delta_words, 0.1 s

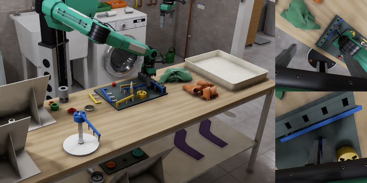R 104 959 1864, 0 100 -1, 42 -1 -91, 7. L 198 602 1962, 0 100 0, -50 0 -87, 110. Base. Camera 1017, 2 48 88, 100 -4 0

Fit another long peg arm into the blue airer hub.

R left 1 up 14 tipaway 0 close 7 L right 0 tipaway 0 B500500500
